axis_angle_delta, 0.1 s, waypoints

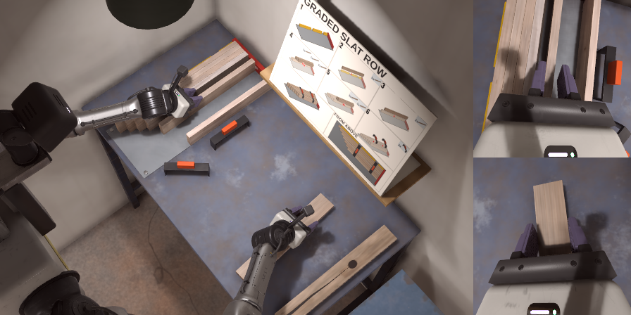R 667 -229 27, 79 8 -61, 10 -100 0, 52. L 642 258 81, 77 1 -64, 1 -100 0, 23. Camera 171 -643 1800, 24 35 -91, 79 -61 -3

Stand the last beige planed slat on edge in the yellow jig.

right position: 0.1 0.4 2.9; rotation: -0.25 0.97 -0.07 0.1; gripper: 4.2
left position: -0.7 -1.0 3.6; rotation: 0.29 -0.94 -0.15 0.3
